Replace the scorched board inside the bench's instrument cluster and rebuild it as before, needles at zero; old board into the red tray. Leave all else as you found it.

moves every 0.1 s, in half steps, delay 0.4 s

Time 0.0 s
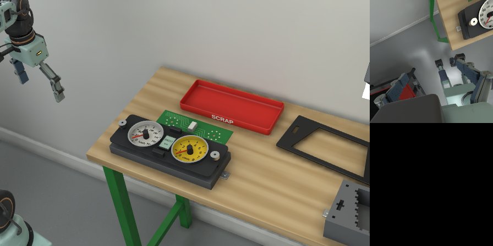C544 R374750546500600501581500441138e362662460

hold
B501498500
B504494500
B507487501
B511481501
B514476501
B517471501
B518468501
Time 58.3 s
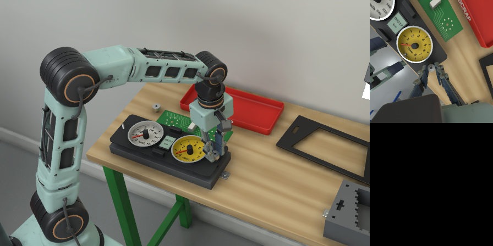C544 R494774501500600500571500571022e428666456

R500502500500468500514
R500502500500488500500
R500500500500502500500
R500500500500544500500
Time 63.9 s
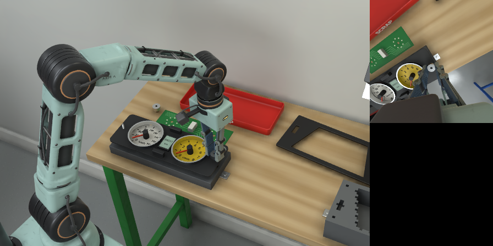C544 R493774501500600500578500438022e426666458

R502500502502390502500
R502500502502390502500
R500500502500390502500
R500500502500392500500
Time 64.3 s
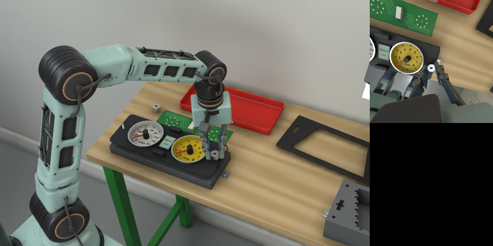C544 R493774501500600500599500516022e428666457

R500500500500390500500
R500500500500396502500
R500500500500430502500
R500500500500468500514
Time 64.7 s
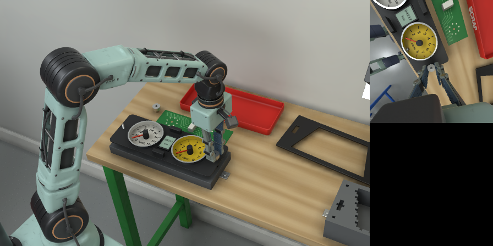C544 R494774501500600500555500584022e429666456

R500500500500488500500
R500500500500504500500
R500500500500544500500
R500500500500586500500
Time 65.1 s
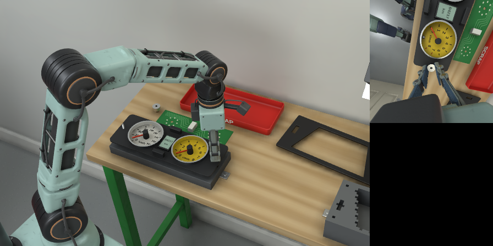C544 R494774501500600500496500600022e429666454

R500500500500608500500
R500500500500610500500
R500500500500610500500
R500500500500610500500
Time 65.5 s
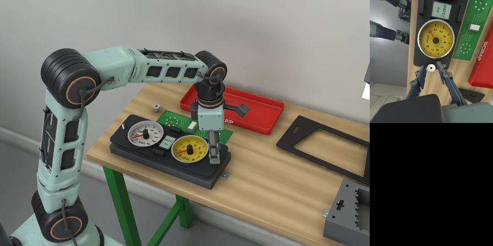C544 R494774501500600500526500597036e429666455

R500500500500610500500
R500500500500608500500
R500500500500610500500
R500500500498608500500
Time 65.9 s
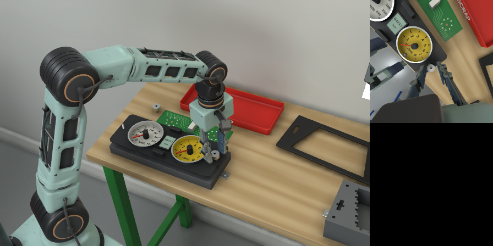C544 R494774501500600500584500554036e428666456

R498500500498610500500
R500500502500612500500
R500500500500610500500
R500500500500608500500
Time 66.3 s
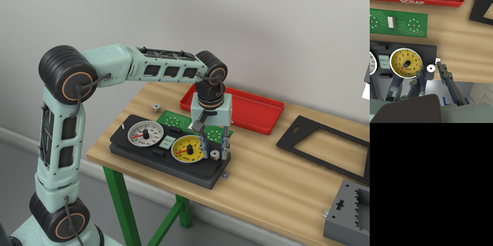C544 R494774501500600500597500475036e427666457

R500500500500610498500
R500500500500610498500
R500500500500608500500
R500500500500610500500
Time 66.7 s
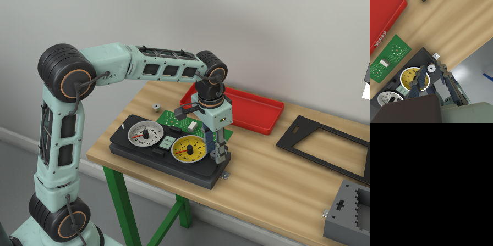C544 R494774501500600500545500411036e427666459

R500500500500610500500
R500500500500612500500
R500500500500610500500
R500500500500610500500
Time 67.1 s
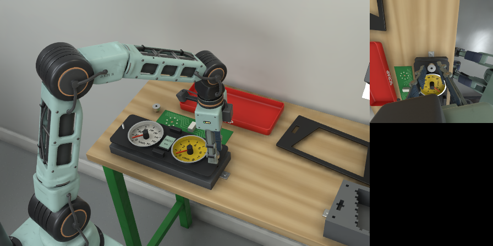C544 R494774501500600500465500406036e425666460

R500500500500610500500
R500500500500610500500
R500500500498610500500
R500500500498602500500
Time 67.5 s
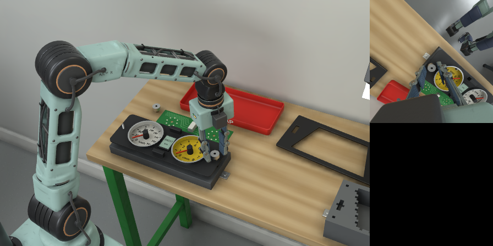C544 R494774501500600500404500474036e424666463

R500500502500566498500
R500500500500528498476
R500500500500512500500
hold
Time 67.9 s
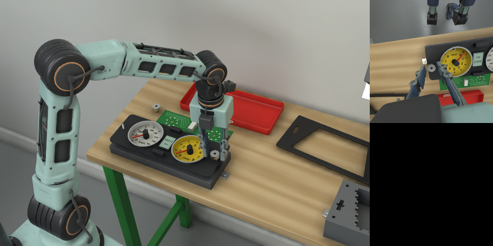C544 R494774501500600500411500545036e423666464

R500500500500502500500
hold
hold
R500500500500454500500
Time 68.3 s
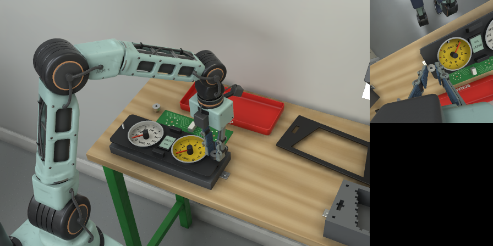C544 R494774501500600500424500564023e422666465

R500500500500408500500
R500500500500394500500
R500500500500394500500
R500500498500394502500
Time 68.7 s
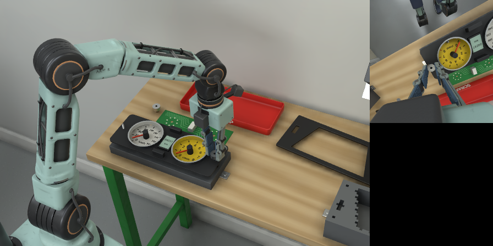C544 R494774501500600500416500554022e423666465

R502500498500392502500
R502500498500392500500
R502500500500394500500
R502500500500392502500
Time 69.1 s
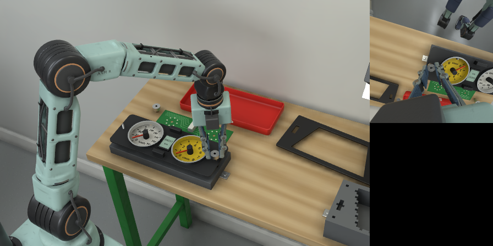C544 R493774501500600500403500476022e424666463

R502500500500392502500
R502500500500392500500
R502500500500392500500
R504500501500392500500
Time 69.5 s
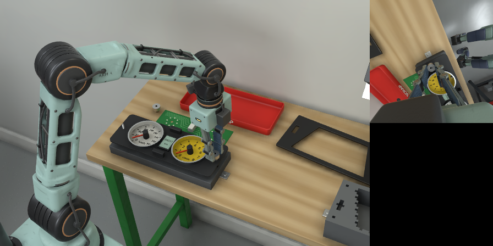C544 R493774501500600500443500418022e424666461

R504500501500392500500
R504500501500392500500
R502500500500390500500
R502500502500392500500
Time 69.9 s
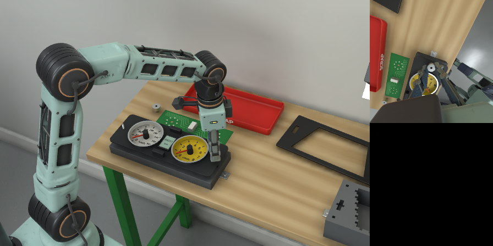C544 R493774501500600500531500405022e426666459

R502500502500392500500
R502500502500392502500
R502500502500398502500
R502500502500434500500
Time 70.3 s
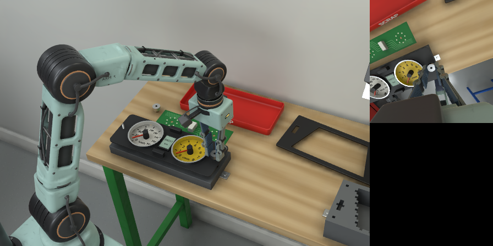C544 R493774501500600500586500449022e427666458

R500500500502470500500
R500498502502488500500
R500496502500496500500
R500496502
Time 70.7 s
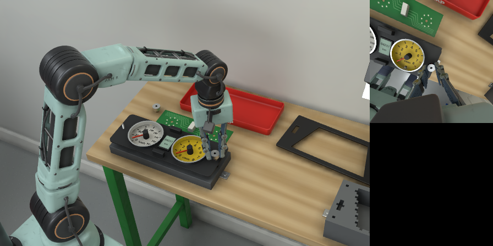C544 R494774501500600499597500522022e428666457

hold
hold
R500482500500498500500
R502468500500496500500
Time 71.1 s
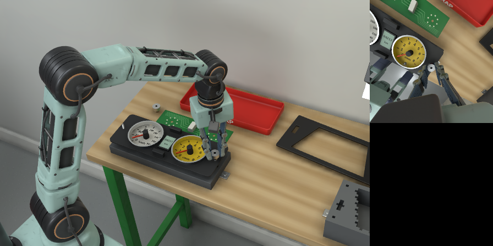C544 R493773501500600500595500531022e428666457

R514470498500488500500
R531482494500478500500
R547494492500472500500
R560504489500468500500
R568516489500466500500
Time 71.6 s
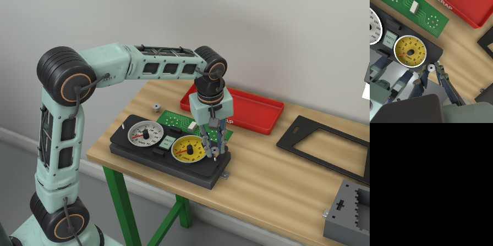C544 R494769501500600500594500533022e427665456

R572524489500466500500
R572532487500464498500
R570540489500464498500
R564550490500466498500
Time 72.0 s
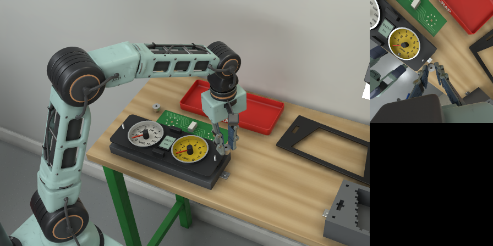C544 R503768499500600500586500551022e433667457

R556560491500468498500
R537558493500476498500
R519548496500484498500
R506530499
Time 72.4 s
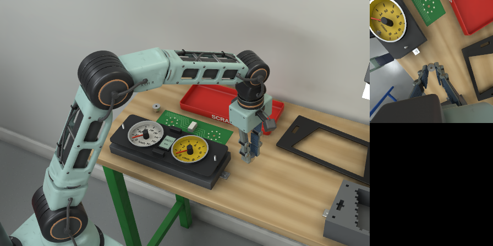C544 R519774497499600500569501572022e446674460

R502518500
R500508500500500500500
hold
hold
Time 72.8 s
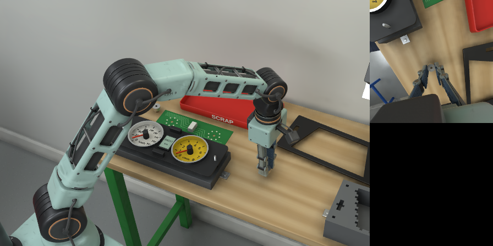C544 R528787495500600500555500584022e455680462

R500504500500500500514
R500500500
hold
hold
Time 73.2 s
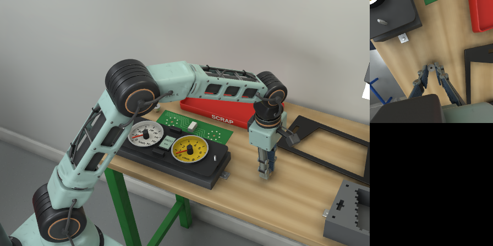C544 R528788495500600500554500584022e456680462

hold
hold
hold
hold
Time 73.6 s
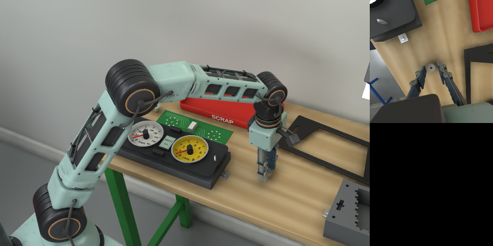C544 R528788495500600500554500584036e456680462

R498478500
R492456503500500500540
R466442514500498500540
R436442524500498500540
R416450530500498500540
R405462532500498502540
R403474534500498502540
